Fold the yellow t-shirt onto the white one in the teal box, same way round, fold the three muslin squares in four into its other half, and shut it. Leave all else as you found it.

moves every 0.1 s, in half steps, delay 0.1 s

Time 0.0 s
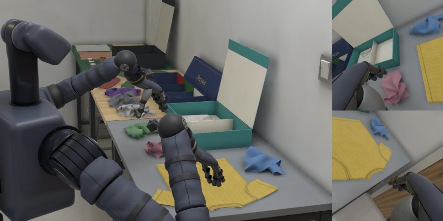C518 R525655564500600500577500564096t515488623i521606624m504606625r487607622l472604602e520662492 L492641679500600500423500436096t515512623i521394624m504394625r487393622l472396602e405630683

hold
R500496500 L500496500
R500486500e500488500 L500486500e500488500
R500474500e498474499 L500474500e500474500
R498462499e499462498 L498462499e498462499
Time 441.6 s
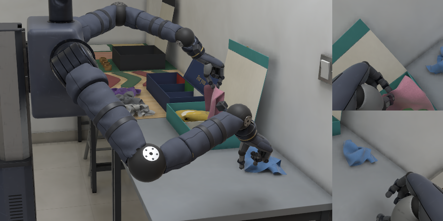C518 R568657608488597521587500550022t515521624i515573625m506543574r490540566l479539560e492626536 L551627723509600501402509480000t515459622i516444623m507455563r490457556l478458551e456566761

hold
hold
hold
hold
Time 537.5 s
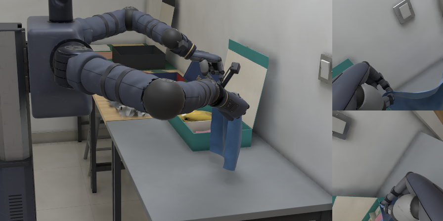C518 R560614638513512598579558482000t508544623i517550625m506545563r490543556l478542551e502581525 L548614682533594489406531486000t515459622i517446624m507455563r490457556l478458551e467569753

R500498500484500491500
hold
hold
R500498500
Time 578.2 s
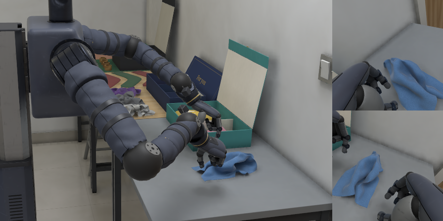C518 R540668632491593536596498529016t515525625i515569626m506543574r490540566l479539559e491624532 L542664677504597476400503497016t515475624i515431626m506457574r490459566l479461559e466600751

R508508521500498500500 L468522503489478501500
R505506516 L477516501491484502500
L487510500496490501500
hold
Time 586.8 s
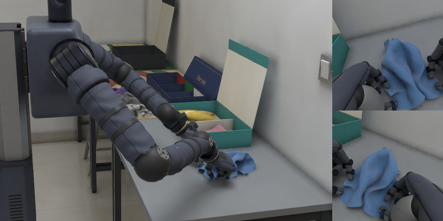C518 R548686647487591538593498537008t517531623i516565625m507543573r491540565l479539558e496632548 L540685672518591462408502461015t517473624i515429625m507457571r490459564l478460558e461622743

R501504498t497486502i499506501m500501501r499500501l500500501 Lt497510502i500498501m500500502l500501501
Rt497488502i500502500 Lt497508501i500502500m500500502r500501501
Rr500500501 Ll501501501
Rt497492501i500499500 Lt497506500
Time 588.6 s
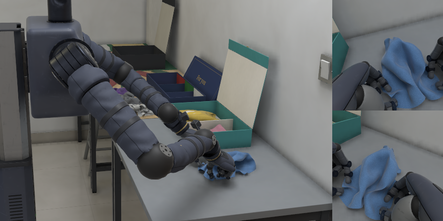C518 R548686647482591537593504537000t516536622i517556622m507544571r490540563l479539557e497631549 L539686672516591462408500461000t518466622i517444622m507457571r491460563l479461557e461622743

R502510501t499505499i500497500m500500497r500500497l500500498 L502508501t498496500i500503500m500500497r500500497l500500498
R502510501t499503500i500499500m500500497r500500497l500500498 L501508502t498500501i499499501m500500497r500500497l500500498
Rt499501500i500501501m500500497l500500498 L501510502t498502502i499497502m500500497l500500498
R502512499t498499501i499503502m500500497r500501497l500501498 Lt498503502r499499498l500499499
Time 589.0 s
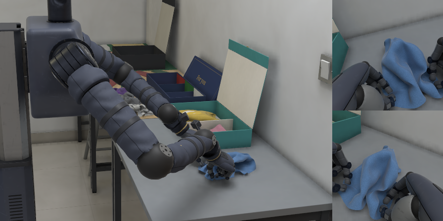C518 R548686647481591537593504537000t517538622i517554622m507544567r491540559l479540554e498631549 L539686672517591462408500461000t518462622i517446623m507457567r491460559l479461554e461622743

Rt498497502i499504502r499501499 L499512502t498504502i499497502m500499499r499498500
Rm499500500r499501500l500501500 Lm500499501l500499501
R501514498t498497501i499505501m500500502l500500501 Li499496501m500500502r500500501l500500501
Rt498495501i499506502m500498504r500500503 Lt498506501i499493501m499500505r500500503l500500503
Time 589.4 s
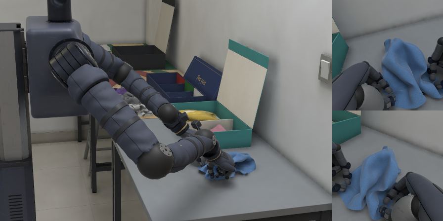C518 R548686647481591537593504537000t517537623i517555623m506544565r490541558l479541553e498631549 L540686672517591461408501461000t518462623i517446624m507456566r490459559l479460553e461622743

Rt498493501i499508502m500499507r500499504l501498506 Lt498508502i499491502r500500504l500501503
Rt498493502m500501505l500499504 L500512500t497509502i498491502m500499504r500501503
R500514500498500501500t497492502i498510503m500501504r500500502l500500503 Lt496510502i498490502m500500502r500500502l500500502
Rt497491502i498511503r500500502l500500502 L500512500t496511502i498490502m500500502r500500502
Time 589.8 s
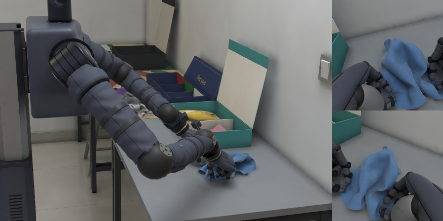C518 R548686647482591537593504537000t517536623i517557623m507544572r490540562l478539557e498631549 L540686672517591461408501461000t517464623i516442624m506456571r490460563l478460557e461622743

Rt497491502i498512503m500500502r500500502 Lt496511502i498490502m500500502r500500502l501500502
Rt497494502i498509503r500500503 L499512502t497507502i499494502m500501502r500501503l501501502
Rt499502500i499502501 Lt498499500i500501500r500500501
Rt500509498i501495499m500500498r500500499l501500498 Lt499492498i501507498m500500498r500500498l500500499
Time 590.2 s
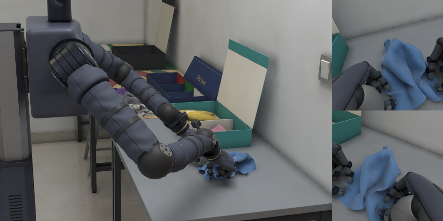C518 R548686647482591537593504537004t516532624i516558625m507544574r490540566l478539559e498631549 L540685672517591461408501461006t517468624i515438625m506457574r490460566l479461559e461622743

R499516498t500511497i501492498m500500497r500500497 Lt500488497i502511497m500500497r500500497l501500497
Rt500508498i501495498m500500497l501500497 Lm500500497r500500497
Rt500508498i501493498m500500497r500500497 Lt499491497i501506498m500500497r500500497l501499497
Rt500509497i501493497m500500497r500500497l500500498 Lt499492498i501506498m500500497r500500497
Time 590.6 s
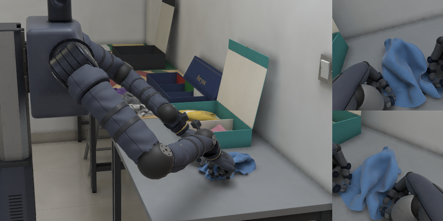C518 R548686647481591536593504537000t517539623i517554623m507544570r490540562l479539556e498631549 L539686672517591461408500461000t518461622i517446623m506456570r490460562l479461556e461622743

R501514498m500500497l500500498 Lm500500497r500500497l500500498
Rt499509497i501492497m500500497r500500497l500501498 L501512502m500500497r500500497l500500498
Rm500500497l500501498 Lt499491497i501507497m500500497l500500498
Rm500500497r500501497l500501498 Li501508497m500500497r500499498l500499498
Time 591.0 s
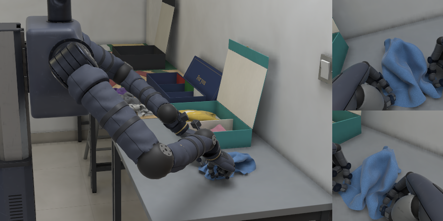C518 R548686647481591536593504537000t517539623i517554623m507544566r490540559l479540553e498631549 L539686672517591461408500461000t518460623i517446623m507456566r490460558l479460553e461622743

Rm500500497l500501498 Lm500500497
L503514503m500499498r500499499l500499499
R501516498m500501498r500501499l500501499 Lm500499498r499499499l500499499
hold
Rr500501499 Lr500499499
Rr499501499 L503512503r500499499
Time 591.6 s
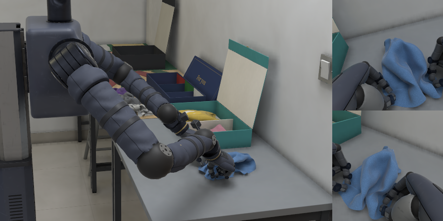C518 R548686647482591537593504537000t517539623i517554623m507545563r490543556l478542551e498631549 L539686672517591461408500461000t518460623i517446623m507455563r490458556l478458551e461622743

Rr499502499
Lr500499499
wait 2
R501512498
R501510498 L503508503
R502508499 L503506503
R501504498 L502502501
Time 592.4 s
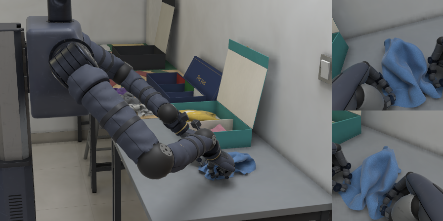C518 R548686647481591536593504537000t517539623i517554623m507545563r489543556l478542551e498631549 L539686672516591461408500461000t518460623i517446623m507455563r490457556l478458551e461622743

R501500498 L502498501
R501496498 L501494502
R501488496t500509497 L499486504t499493498i501506498
R502482494t500505499i501496499 L499482504t498498500i500502500
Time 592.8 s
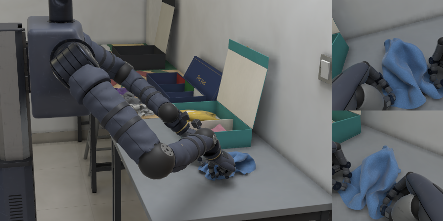C518 R548685647481591536593505537000t516540623i517554623m507545563r489543556l478542551e498630548 L540685673516591462408500461000t518460623i517446624m507455563r490457556l478458551e461622744

R502478494t499501500i500499500 L498478506t498499500i500501500m500500501r500500501
R502476494t499502500m500500501r500499501 L498476506l500500501
R502474494m500499502l501499501 L498476508t499497499i500502499m500500502r500500502
R502476492r500499502 L498476508
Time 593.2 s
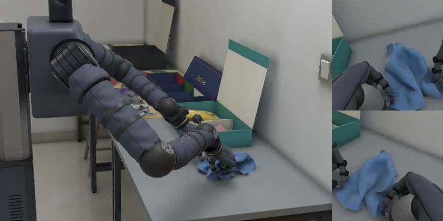C518 R548680645481591536593505537000t516540623i516555624m507545564r490542556l478542551e499628546 L539680674516591462408500461000t516460623i516445624m507455564r490457557l478458552e460619746

R502484494 L499484504
Rt500503499i501497499l500500501 Lr500501500
Ll501501501
L500500500
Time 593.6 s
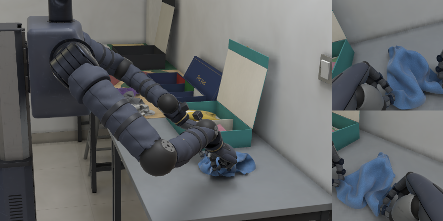C518 R549678644481591536593505537000t516540623i517555624m507544565r490542558l478541553e499627545 L539678674516591462408500461000t516460623i516445624m507455565r490458558l479459553e460618747

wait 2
R498498499
R501492498 L501494502
R504484493501500498500 L501484504502502499500
R505474489499500496500 L502472509507504498500e507476511
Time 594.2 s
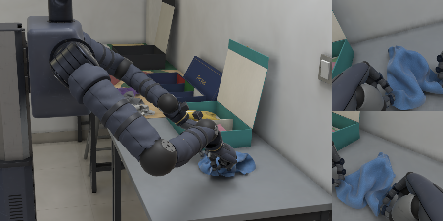C518 R549677644481591536593505537000t516540623i517555624m507544565r490542558l478541553e499626545 L539677675516591462408500461000t516460623i516445624m507455565r490458558l479459553e460617747

R505466485500500494500 L503466511509506498500
R505462485500502494500 L503464511506506500500
R505462485500502494500i500497499 L501464511506504500500
R504462487500500494500 L499462510507504498500
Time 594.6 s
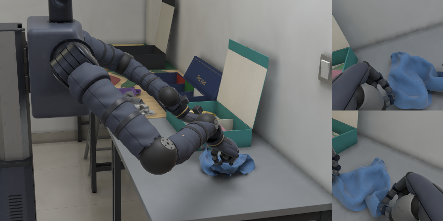C518 R550670641485592536593501536000t516540623i517555624m507544565r490542558l478541553e499623541 L540670677516593466406503465000t516460623i516445624m507455565r490458558l479459553e462612750

R504462487500500494500 L499462510507506498500
R503462489499500496500 L500462508506506500500
R502464488499502496500 L500462508508504500500
R502464488500502494500 L498462508509504498500e506472508
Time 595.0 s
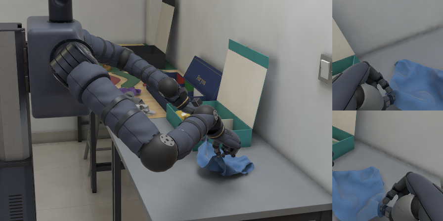C518 R551662638489593536593497536000t516540623i517555624m507544565r490542558l478541553e499620538 L540661679516594470405506468000t516460623i516445624m507455565r490458558l479459553e462607752

R501462490500500494500 L496462505507506498500e503472509
R499460489498500493500 L494462505507506498500e502476509
R497462489 L494462506507504498500e500478508
R495462488499500496500 L494460506507504498500e500478508
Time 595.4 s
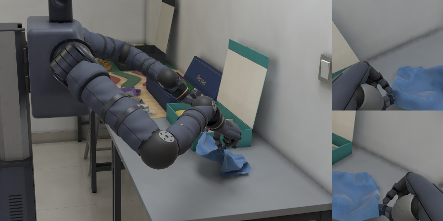C518 R551654636494594535593492535000t516540623i517555624m507544565r490542558l478541553e500616535 L539653681516595475404509472000t516460623i516445624m507455565r490458558l479459553e462602754

R495462488500500494500 L491462503507504498500e500478508
R491462489500500494500 L491462503507504498500e500478508
R490460491500500494500 L489462503507504498500e497480510
R490462491499500496500 L489460503507504498500e497478510
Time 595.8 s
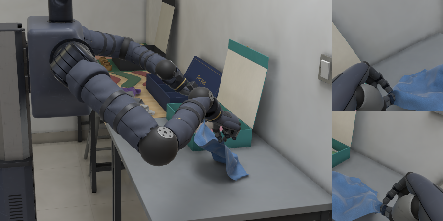C518 R550645633498594535593489535000t516540623i517555624m507544565r490542558l478541553e499613532 L537645682517596479404512475000t516460623i516445624m507455565r490458558l479459553e462597756

R490462491499500496500 L489460501507506498500e500476506
R490462491499500496500 L489462501507506498500e501478504
R490462493500500494500 L490462499506504495500e501478502
R490462493500500494500 L488462498506502495500e501480502
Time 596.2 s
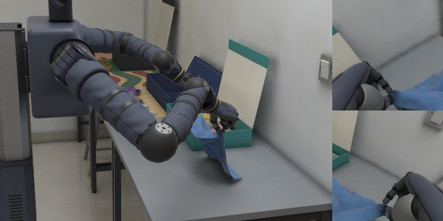C518 R548637631502594534592485535000t516540623i517555624m507544565r490542558l478541553e499610530 L535637682519597484403515480000t516460623i516445624m507455565r490458558l479459553e462593757

R487462494 L487462500505502497500
R487462494501500496500 L486464498503502497500
R487462494502500494500 L486462498504502495500
R485462493502500494500 L484464497504502495500
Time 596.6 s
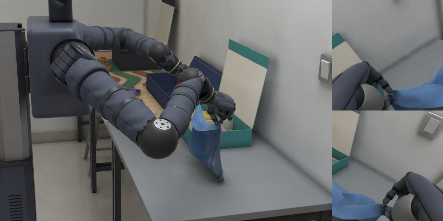C518 R546629630506594535592481535000t516540623i517555624m507544565r490542558l478541553e499607528 L532629682521597486404519482000t516460623i516445624m507455565r490458558l479459553e462589758

R485464493499500496500 L484462497503500497500
R483464493499500496500 L482462497503500497500
R485464493501500496500 L483464495503502497500
R487470496501500496500 L487472496503502497500
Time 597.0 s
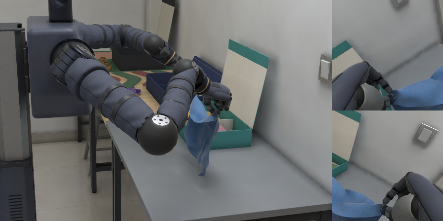C518 R542621629509593535591478535000t516540623i517555624m507544565r490542558l478541553e499604526 L528621682524596489404522483000t516460623i516445624m507455565r490458558l479459553e462586758

R488480498 L490480497503502497500
R494490498501500498500 L494490498502500499500
L498496499
hold
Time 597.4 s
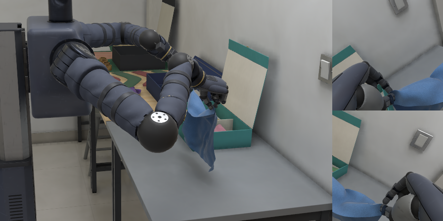C518 R541617628511593536591476535000t516540623i517555624m507544565r490542558l478541553e498603526 L527617681526596490404524484000t516460623i516445624m507455565r490458558l479459553e462584758

R500500500
hold
hold
hold
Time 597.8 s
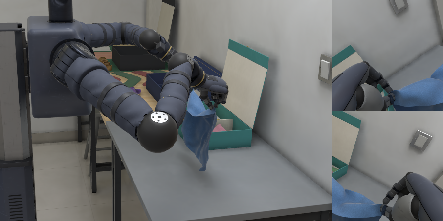C518 R541617628511593536591476535000t516540623i517555624m507544565r490542558l478541553e498603526 L527617681526596490404524484000t516460623i516445624m507455565r490458558l479459553e462584758

hold
hold
hold
hold
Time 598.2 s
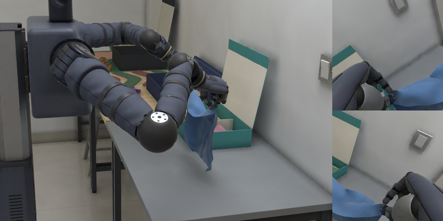C518 R541617628511593536591476535000t516540623i517555624m507544565r490542558l478541553e499603526 L527617681526596490404524484000t516460623i516445624m507455565r490458558l479459553e462584758

hold
hold
hold
hold
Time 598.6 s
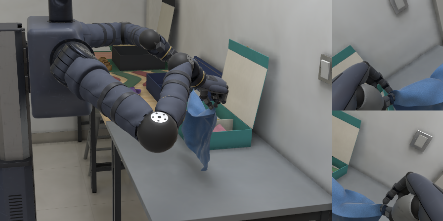C518 R541617628511593536591476535000t516540623i517555624m507544565r490542558l478541553e499603526 L527617681526596490404524484000t516460623i516445624m507455565r490458558l479459553e462584758

hold
hold
hold
hold
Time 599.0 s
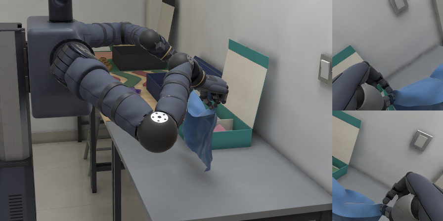C518 R541617628511593536591476535000t516540623i517555624m507544565r490542558l478541553e499603526 L527617681526596490404524484000t516460623i516445624m507455565r490458558l479459553e462584758

hold
hold
hold
hold
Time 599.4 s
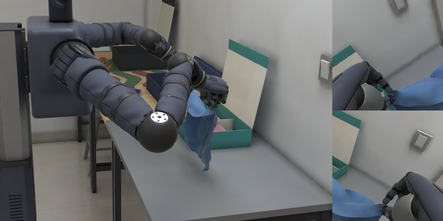C518 R541617628511593536591476535000t516540623i517555624m507544565r490542558l478541553e499603526 L527617681526596490404524484000t516460623i516445624m507455565r490458558l479459553e462584758

hold
hold
hold
hold
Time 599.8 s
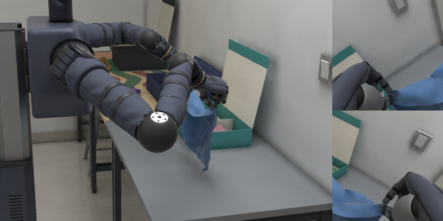C518 R541617628511593536591476535000t516540623i517555624m507544565r490542558l478541553e499603526 L527617681526596490404524484000t516460623i516445624m507455565r490458558l479459553e462584758

hold
hold
hold
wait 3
R498504499 L498504499
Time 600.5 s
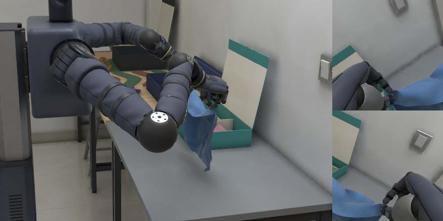C518 R541617628511593536591476535000t516540623i517555624m507544565r490542558l478541553e499603526 L527617681526596490404524484000t516460623i516445624m507455565r490458558l479459553e462584758

R499508498 L498508501e497494503
R497514495498502501500 L495514503499500502500e495498503
R496518493 L493516502501500502500
R496520493498502501500 L493520502501500502500
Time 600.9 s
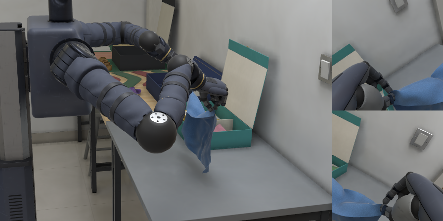C518 R540620627511593535591477534000t516540623i517555624m507544565r490542558l478541553e497603525 L526620682525596490404523484000t516460623i516445624m507455565r490458558l479459553e461584758

R496520493 L493522502501500502500
R495518494497502503500 L493520502
R495518494 L493518502501498502500
R497516495 L495516503
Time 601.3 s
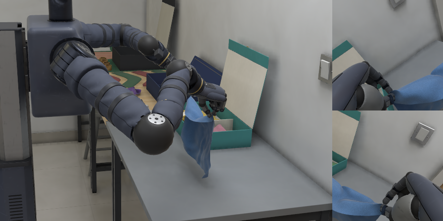C518 R539624626510594533592479533000t516540623i517555624m507544565r490542558l478541553e496604524 L524624682523597491404522484000t516460623i516445624m507455565r490458558l479459553e461587758

R497512495 L498512501499500502500
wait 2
R500500500
hold
L500500500
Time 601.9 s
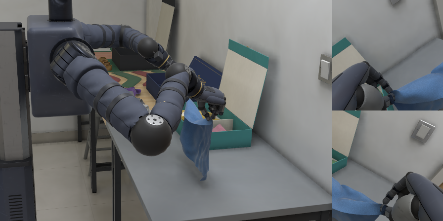C518 R539626625510594533592479533000t516540623i517555624m507544565r490542558l478541553e495604523 L524626682522597491404521483000t516460623i516445624m507455565r490458558l479459553e460588759

hold
hold
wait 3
R504506499499502502500 L503506503499500502500
R513514500499502504500 L508514507
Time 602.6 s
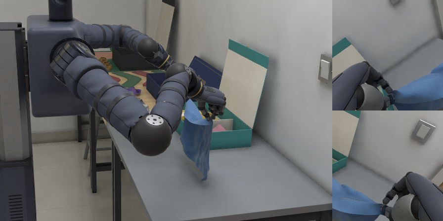C518 R539626625510594533592479533000t516540623i517555624m507544565r490542558l478541553e495604523 L524626682522597491404521484000t516460623i516445624m507455565r490458558l479459553e460588759

R520524502498500506500 L518522510501500504500
R524528505498500506500 L524528511500500506500
R527528506497500503500 L528528511
R531524507498500501500 L529524509
